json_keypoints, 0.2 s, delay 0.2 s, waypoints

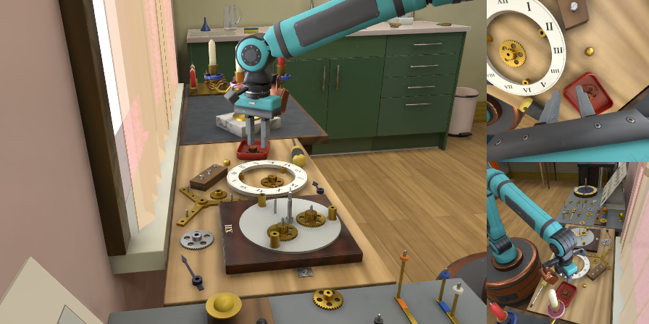R 769 -55 57, 0 0 -100, 94 -33 0, 30. Camera 548 897 417, 24 -89 -39, -97 -25 -3
{"arm": {"points": [768.7, -54.7, 177.3, 745.3, -46.3, 57.2, 792.6, -63.0, 57.3]}}

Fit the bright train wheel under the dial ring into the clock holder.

{"arm": {"points": [741.8, 2.4, 181.3, 718.3, 11.0, 61.3, 765.9, -5.2, 61.4]}}
